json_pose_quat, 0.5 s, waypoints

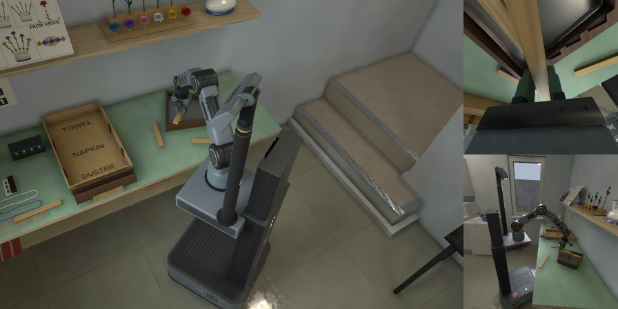R 478 -294 113, -1 4 -100, -97 -26 0, 25. Base. Camera -334 920 1534, 24 -59 -77, -87 -48 11
{"arm": {"position": [0.478, -0.294, 0.113], "rotation": [0.014, -0.792, 0.610, 0.018], "gripper": 0.025}, "base": [0.000, 0.000, 0.000]}

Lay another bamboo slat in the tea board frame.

{"arm": {"position": [0.501, -0.377, 0.087], "rotation": [0.010, -0.886, 0.463, 0.022], "gripper": 0.014}}
